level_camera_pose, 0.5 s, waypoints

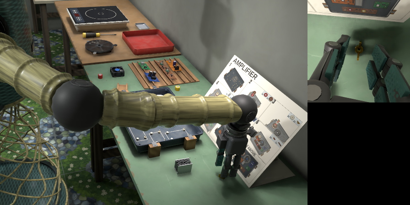R 299 773 809, 0 100 0, 17 0 -99, 40. Base. Camera 822, 4 55 83, 100 -8 0
R575693452500600500517500401040 B500500500

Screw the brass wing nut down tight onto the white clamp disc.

R574700452500600500517500401040
